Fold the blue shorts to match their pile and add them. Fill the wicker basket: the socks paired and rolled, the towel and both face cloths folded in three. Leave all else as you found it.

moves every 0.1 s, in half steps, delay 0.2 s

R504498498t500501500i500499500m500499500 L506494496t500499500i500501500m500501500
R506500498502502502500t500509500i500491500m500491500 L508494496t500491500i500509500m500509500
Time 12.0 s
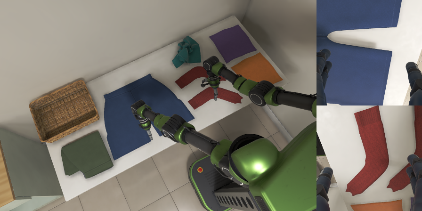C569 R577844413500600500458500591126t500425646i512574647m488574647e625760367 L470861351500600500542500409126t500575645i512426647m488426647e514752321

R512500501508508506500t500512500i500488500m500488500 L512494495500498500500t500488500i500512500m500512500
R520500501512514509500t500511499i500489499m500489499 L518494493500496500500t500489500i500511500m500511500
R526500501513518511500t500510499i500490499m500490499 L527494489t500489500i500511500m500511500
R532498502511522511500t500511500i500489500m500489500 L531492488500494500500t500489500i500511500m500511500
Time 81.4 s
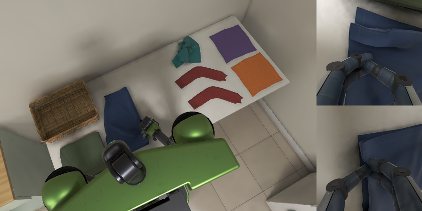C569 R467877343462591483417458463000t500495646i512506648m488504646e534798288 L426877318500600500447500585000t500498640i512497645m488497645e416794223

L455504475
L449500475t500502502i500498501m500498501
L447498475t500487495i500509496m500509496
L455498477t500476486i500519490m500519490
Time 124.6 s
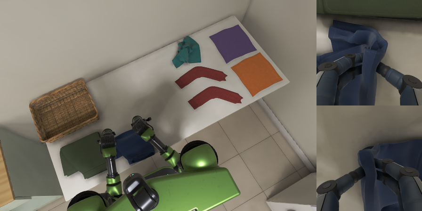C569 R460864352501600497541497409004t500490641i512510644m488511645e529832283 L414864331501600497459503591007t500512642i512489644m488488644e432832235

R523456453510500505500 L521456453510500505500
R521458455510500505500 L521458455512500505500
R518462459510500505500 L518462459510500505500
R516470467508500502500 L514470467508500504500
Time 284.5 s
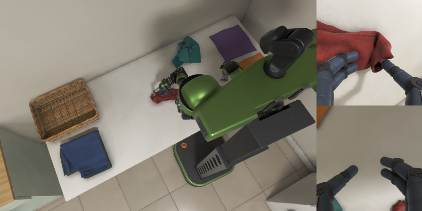C569 R607861448500600500487500401039t500472645i512527647m488527647e642789354 L489873419455587480420451466048t500534646i512469647m488470646e530785365

L506482502502500496500
L508468502505500488500t500499500
L508460500509498478500
L504460496514498471500
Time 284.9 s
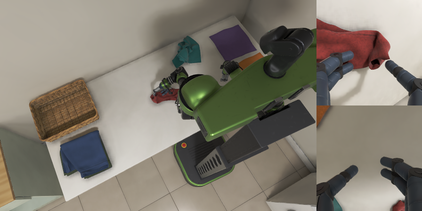C569 R607861448500600500487500401039t500472645i512527647m488527647e642789354 L490871420456588481419452466055t500537645i512465647m488465647e530785364

L496468496516500467500
L490476493516500465500
L482484491516500465500
L477486489516500465500
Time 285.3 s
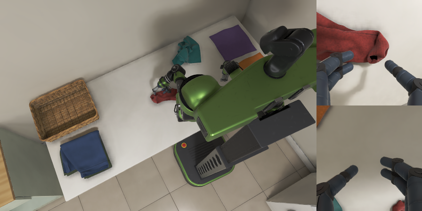C569 R607861448500600500487500401039t500472645i512527647m488527647e642789354 L491865420472595488413470462054t500536645i512465647m488465647e529788353

L471490486516500465500
L465492484516500467500
L465494484514500473500
L469496484509500478500
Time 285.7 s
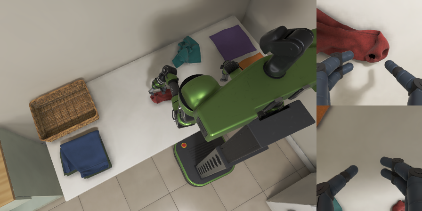C569 R607861448500600500487500401039t500472645i512527647m488527647e642789354 L487863418494600497409493460054t500536645i512465647m488465647e527790346

L481498489
L492498494502500494500
hold
hold
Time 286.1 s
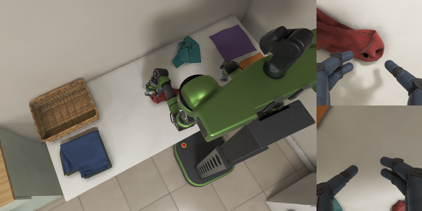C569 R607861448500600500487500401039t500472645i512527647m488527647e642789354 L482862416506600502409507460054t500536645i512465647m488465647e526790343

hold
L496502496504500494500t500504500i500496500m500496500
L492506492509500484500t500506500i500494500m500494500
L489510489511500479500t500506500
L487512487511500475500
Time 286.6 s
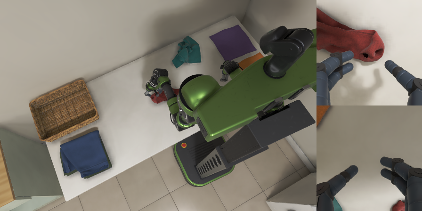C569 R607861448500600500487500401039t500472645i512527647m488527647e642789354 L482862416508600503409508460055t500537645i512464647m488464647e526790342

L487512487511500475500
L489510489509500476500
L492504494507500486500
hold
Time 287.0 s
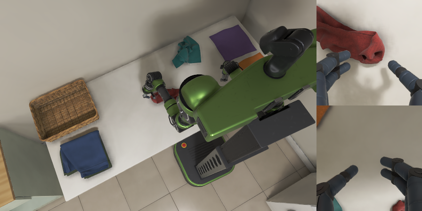C569 R607861448500600500487500401039t500472645i512527647m488527647e642789354 L480864414522597509411524461066t500542645i512459647m488459647e524790341

L500500498502500498500
L502500498
hold
R500500498
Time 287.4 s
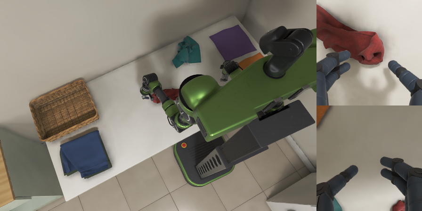C569 R607861448500600500487500401039t500472645i512527647m488527647e642789354 L479865414528595512413531462066t500542645i512459647m488459647e524790341

R500510498e500510500 L500508498e500510500
R500526498e500528500 L500524498e500526500
R502544498e500542500 L500544498e500542500
R502552498e500550502 L502552498e500550502
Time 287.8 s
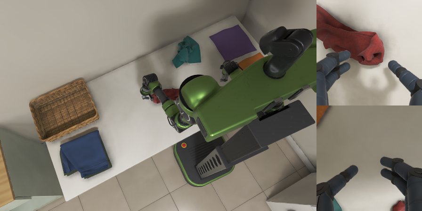C569 R607862448500600500487500401039t500472645i512527647m488527647e642789354 L480866414529595513413531462066t500542645i512459647m488459647e524791341

R502552500e500552502 L502552500e500550502
R500542500e500550500 L502542500e500550500
R500526498e500534500 L500526498e500534500
hold
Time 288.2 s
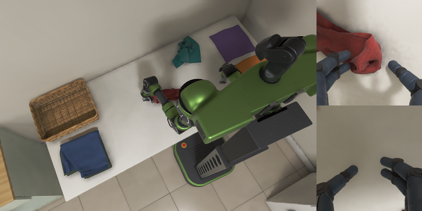C569 R607871448500600500487500401039t500472645i512527647m488527647e642797354 L480875414529595512413531462066t500542645i512459647m488459647e524799341

hold
hold
hold
hold
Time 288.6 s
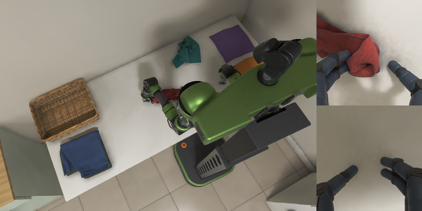C569 R607873447500600500487500401039t500472645i512527647m488527647e642802354 L480878414529595513413531462066t500542645i512459647m488459647e524803341

L502504500
L504508500
L504510500500502502500
L504510500
hold
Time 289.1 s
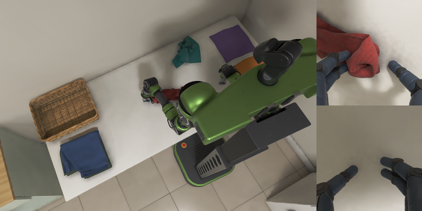C569 R607874447500600500487500401039t500472645i512527647m488527647e642801354 L480878414529595513413531462066t500542645i512459647m488459647e524803341

L504504498
hold
hold
L504504498500500500500t500495501i500505500m500505500
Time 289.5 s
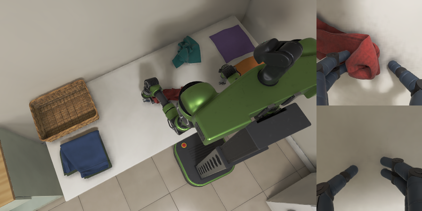C569 R607873447500600500487500401039t500472645i512527647m488527647e642801354 L480879414528595512412530463066t500542645i512459647m488459647e524803341

L506506500
L508506500498500502500t500495500i500505500m500505500
L508506500t500495500i500505500m500505500
L508506498498500502500t500495500i500505500m500505500
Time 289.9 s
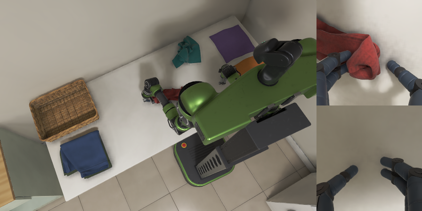C569 R607874447500600500487500401039t500472645i512527647m488527647e642801354 L480879414527596512412529462060t500539645i512462647m488462647e524803341

L508506498t500495500i500505500m500505500
L508504498500500502500t500495500i500505500m500505500
L508504498500500502500t500495500i500506500m500505500
L506504500498500502500i500506500m500505500
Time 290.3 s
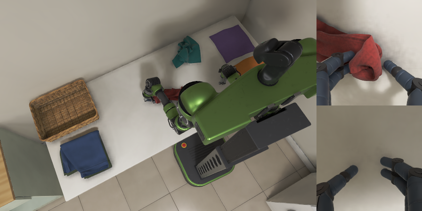C569 R607874448500600500487500401039t500472645i512527647m488527647e642801354 L481880414525596511412527462049t500534645i512468647m488467647e524803342

L506504500498500502500t500496501i500506500m500505500
L506504500498500502500t500496501i500506500m500505500
L508504500500500504500t500496500i500506500m500505500
L508506498t500495500i500506500m500505500
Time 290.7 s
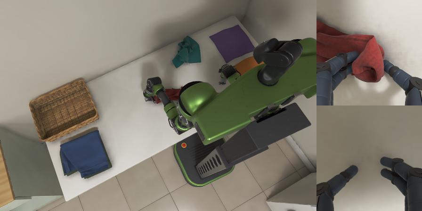C569 R607873447500600500487500401039t500472645i512527647m488527647e642801354 L482881415523597510411525462038t500528645i512474647m488473647e524803342

L508506498498500504500t500495500i500506500m500505500
L506506500t500496500i500506500m500505500
L506504500498500502500t500496501i500506500m500505500
L506504500500500502500t500496501i500506500m500506500
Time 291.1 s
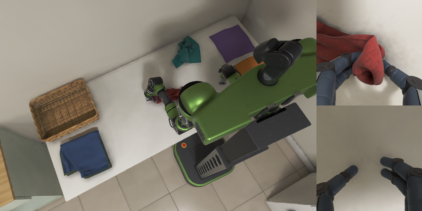C569 R607874447500600500487500401039t500472645i512527647m488527647e642801354 L483881415521597509410523462026t500522645i512481647m488478647e525803342

L506506498500500502500t500496500i500507499m500506499
L506506498t500494500i500507500m500506500
Lt500494500i500507500m500506500
L502504498498500500500i500507499m500506500
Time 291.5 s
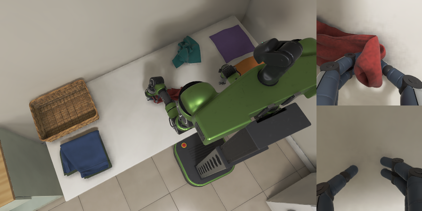C569 R607874447500600500487500401039t500472645i512527647m488527647e642801354 L483881416519598509410521461016t500518646i512487647m488482647e525803342

Lt500499499i500509498m500502499
L502506496i500507498
Lt500490496i500510496m500509497
Lt500479491i500517492m500517494
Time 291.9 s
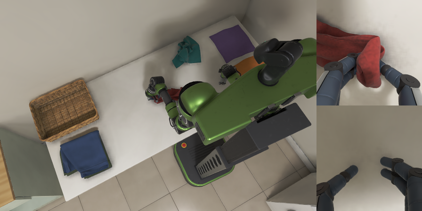C569 R607874447500600500487500401039t500472645i512527647m488527647e642801354 L484881416519598508410521461011t500516646i512490648m488484648e525803342

Lt500469483i500525486m500525489
L500504496t500469481i500527484m500526487
Lt500499500i500506498m500502500
Lt500488495i500516493m500511496
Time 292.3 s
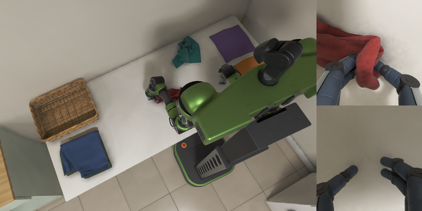C569 R607874447500600500487500401039t500472645i512527647m488527647e642801354 L484881416519598508410521461006t500512644i512491648m488487646e525803342

Lt500477488i500525488m500520491
Lt500471483i500529484m500524488
Lt500472483m500524488
hold
Lt500473484
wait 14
L500498496498500504500
L502492496495500510500
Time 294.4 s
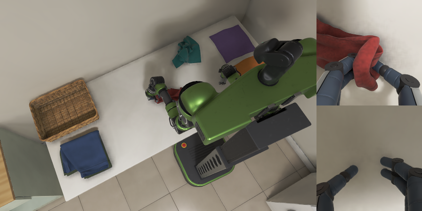C569 R607874447500600500487500401039t500472645i512527647m488527647e642801354 L484881416519598508410521461004t500511644i512491648m488488646e525803342

L504484498493500516500
L504476500491500522500
L508472500489500525500
L510470503488500529500
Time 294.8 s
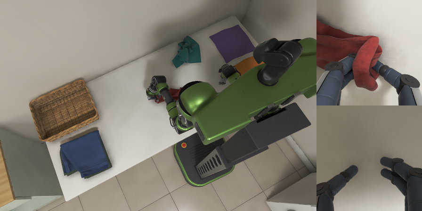C569 R607874448500600500487500401039t500472645i512527647m488527647e642802354 L484880415513599505409514461004t500511643i512491648m488488646e526803342

L514474503486500531500
L516476505486500533500
L520480507486500533500
L522484509486500533500
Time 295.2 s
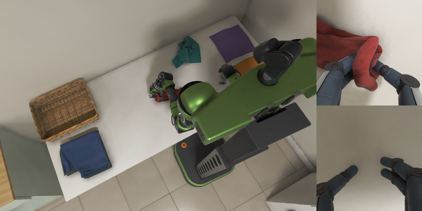C569 R607873447500600500487500401039t500472645i512527647m488527647e642801354 L485875416495600498408495460004t500511644i512491648m488489646e527803342

L524490509486500531500i500528485
L524498507484500531500
L526502509484500531500m500522489
L528504510486500531500
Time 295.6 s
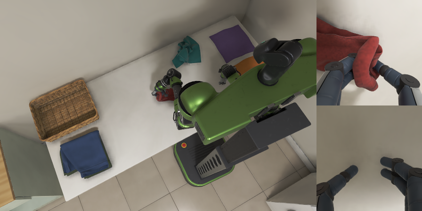C569 R607874447500600500487500401039t500472645i512527647m488527647e642801354 L489872418475596489412473462004t500511644i512492647m488489646e529802346

L527504512486500531500
L528506510486500531500
L526510509486500529500i500527485
L524512507489500525500
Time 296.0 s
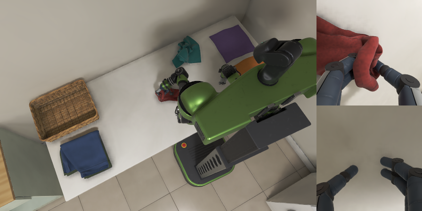C569 R607874448500600500487500401039t500472645i512527647m488527647e642801354 L493873419457588481419453465003t500511644i512492647m488489645e531801354

L518510505491500520500
L514508503493500514500
L506504500498500508500
hold
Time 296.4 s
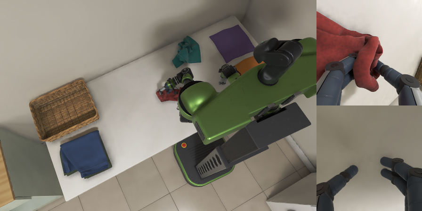C569 R607874448500600500487500401039t500472645i512527647m488527647e642801354 L496875421444579475427439469003t500512644i512492647m488490645e534797366

L500500498
L500500498500500500500
hold
hold
hold
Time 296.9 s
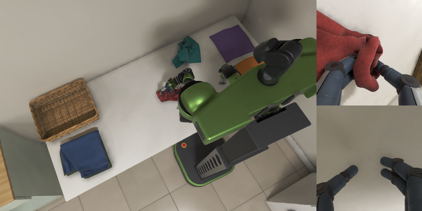C569 R607874447500600500487500401039t500472645i512527647m488527647e642801354 L497875421442578475429437469003t500512644i512492647m488490645e535795369

hold
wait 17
L500494498t500474485i500525487m500519491
L500492498t500490494i500508495m500505497
L502490498502500498500t500516501i500481500m500481501
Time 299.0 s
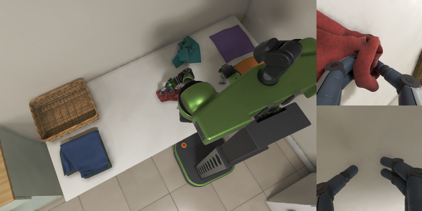C569 R607874448500600500487500401039t500472645i512527647m488527647e642801354 L497875421442578475429437469003t500512644i512492647m488490645e535795369

L504490500502500494500t500531502i500467500m500470502
L506492500502500492500t500534502i500465500m500467501
L506492500502500492500t500521500i500478499m500480500
L506492500504500492500t500507499i500491499m500492499
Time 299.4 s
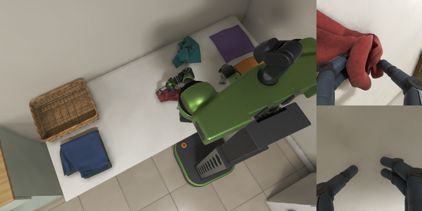C569 R607874448500600500487500401039t500472645i512527647m488527647e642801354 L497874421444579475427439469045t500532646i512471647m488470647e535796367

L506492500505500490500m500499500
L504492500507500486500t500499500
L504492500507500482500
L502490500509500480500
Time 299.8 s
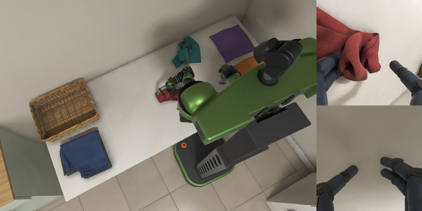C569 R607874448500600500487500401039t500472645i512527647m488527647e642801354 L499873422448583477424444467071t500545645i512457646m488457647e534797364

L500490498509500480500
L498488498509500480500
L496486496509500478500
L496484496511500479500
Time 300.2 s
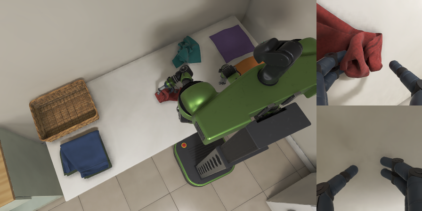C569 R607874447500600500487500401039t500472645i512527647m488527647e642801354 L499871422459589482418455465070t500544645i512457646m488457647e533799358

L494484494511500477500
L494482496511500477500
L492482496511500475500
L488482493512500473500
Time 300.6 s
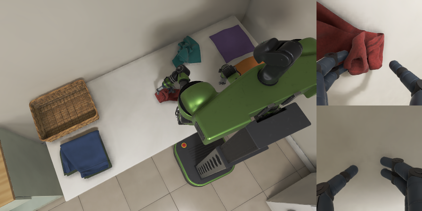C569 R607874448500600500487500401039t500472645i512527647m488527647e642801354 L499869422472595488413469462070t500544645i512457646m488457647e531801352

L486482493512500473500
L482480491514500471500
L482478491514500471500
L483478489514500469500
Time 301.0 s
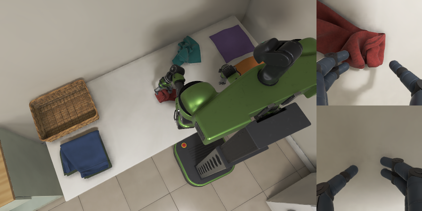C569 R607874447500600500487500401039t500472645i512527647m488527647e642801354 L497866421488599494409487461070t500544645i512457646m488457647e529802347

L484480491514502471500
L488484493511502479500
hold
hold
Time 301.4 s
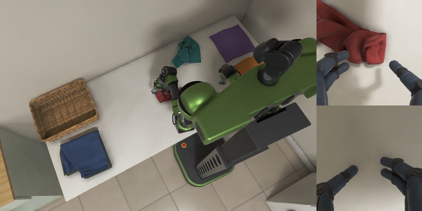C569 R607874447500600500487500401039t500472645i512527647m488527647e642801354 L494863420507600503408507461070t500544645i512457646m488457647e528803342

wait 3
L502500498
hold
hold
L498504494500500498500
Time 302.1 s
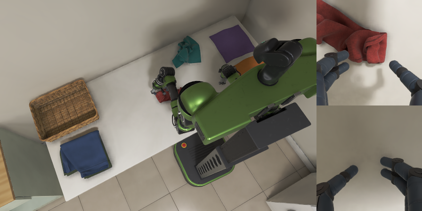C569 R607874447500600500487500401039t500472645i512527647m488527647e642801354 L494862420509599504408510461070t500544645i512457646m488457647e528803341

L496508492500502494500
L493516490503504490500
L489522487505506486500
L489526485507506484500
L489528485509506484500
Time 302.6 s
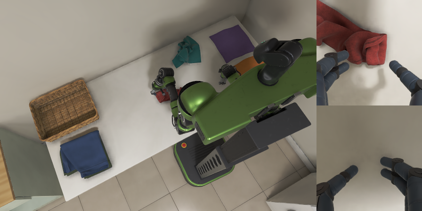C569 R607874447500600500487500401039t500472645i512527647m488527647e642801354 L494864419512599505408513462070t500544645i512457646m488457647e528803340

L493530490509508484500
L494530492507508484500
L496532494505506486500
L498534496
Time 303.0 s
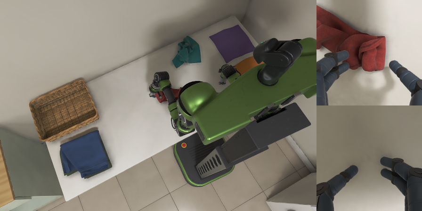C569 R607874447500600500487500401039t500472645i512527647m488527647e642801354 L492869417522597508409524467070t500544645i512457646m488457647e527803338

L500536498502502496500
L502536498
L502530500
L502522500
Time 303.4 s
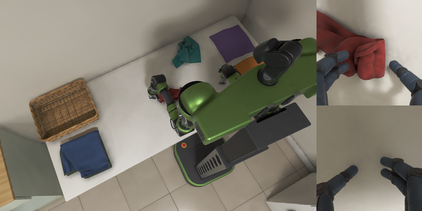C569 R607874447500600500487500401039t500472645i512527647m488527647e642801354 L492875417529595509410530470070t500544645i512457646m488457647e527803339

L502512500
hold
hold
hold
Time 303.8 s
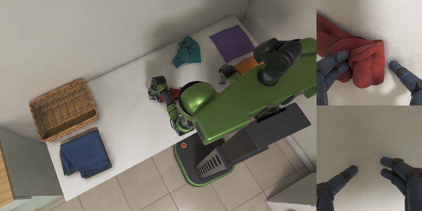C569 R607873447500600500487500401039t500472645i512527647m488527647e642801354 L492879417529595510409530470070t500544645i512457646m488457647e526803340

L504506498498500502500t500495500i500505500m500505500
L506508500498500506500
L510510501498500508500t500495500i500505500m500505500
L510508501497500510500t500495501i500505500m500505500
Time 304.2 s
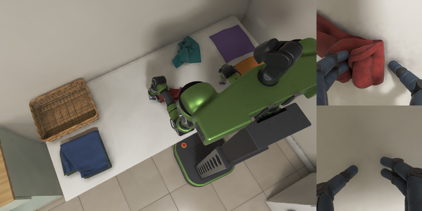C569 R607874447500600500487500401039t500472645i512527647m488527647e642801354 L492879417527596509409529470068t500543645i512458646m488458647e526803340

L510508499498500508500t500495501i500505500m500505500
L510508499498500506500t500495501i500505500m500505500
L508508498t500495500i500505500m500505500
L508508498t500495500i500505500m500505500
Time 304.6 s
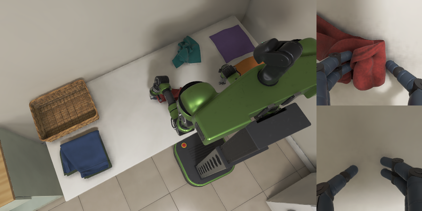C569 R607874447500600500487500401039t500472645i512527647m488527647e642801354 L493880417521597507407522470056t500537645i512464646m488464647e527803340

L508508498500500500500t500495500i500505500m500505500
L508506498t500495500i500505500m500505500
L508506498500500500500t500496500i500505500m500506500
L508506498t500496500i500505500m500506500
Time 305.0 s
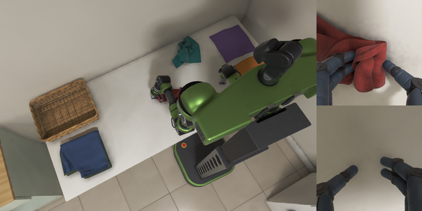C569 R607874447500600500487500401039t500472645i512527647m488527647e642801354 L493881417519598507407520469045t500532645i512469647m488470647e527803340

L508506498t500496501i500505500m500506500
L508506498498500500500t500496501i500505500m500506500
L508506498t500496501i500505500m500506500
L508506498t500496500i500505500m500506500
